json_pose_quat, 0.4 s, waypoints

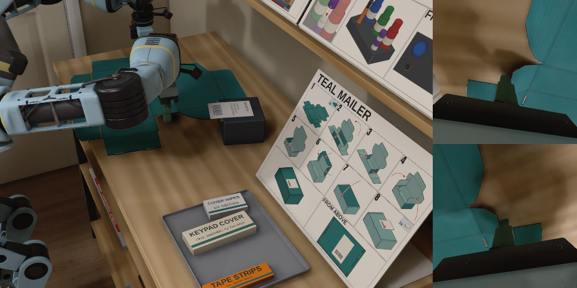R 548 -180 858, 0 -1 -100, -21 -98 1, 0. L 626 179 857, 1 0 -100, -21 -98 0, 0. Base. Camera 108 -1347 1667, 37 72 -59, 89 -45 0
{"right": {"position": [0.548, -0.180, 0.858], "rotation": [0.004, 0.994, -0.106, -0.001], "gripper": 0.000}, "left": {"position": [0.626, 0.179, 0.857], "rotation": [0.000, -0.995, 0.103, -0.005], "gripper": 0.000}, "base": [0.000, 0.000, 0.000]}

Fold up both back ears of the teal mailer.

{"right": {"position": [0.554, -0.148, 0.880], "rotation": [0.001, 0.995, -0.105, -0.002]}, "left": {"position": [0.618, 0.145, 0.878], "rotation": [-0.003, -0.995, 0.104, -0.004]}}
